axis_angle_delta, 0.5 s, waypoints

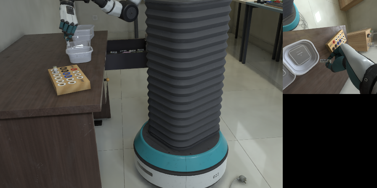R 519 -235 867, 31 -28 -91, 7 96 -27, 2, tips 15 35 124, 16 59 125, 7 45 63, -10 42 56, -22 42 51. Base. Camera 977 961 1141, -53 -73 -42, -80 60 -3

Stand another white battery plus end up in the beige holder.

position: 10.7 9.6 -1.2; rotation: 0.78 -0.44 0.44 18.7; gripper: 0.0; thumb: 0.1 1.2 -0.4; index: 0.1 -1.1 -0.4; middle: 0.0 0.0 0.1; ring: 0.0 -0.1 0.1; little: 0.0 0.0 0.0
base: 0.0 0.0 0.0
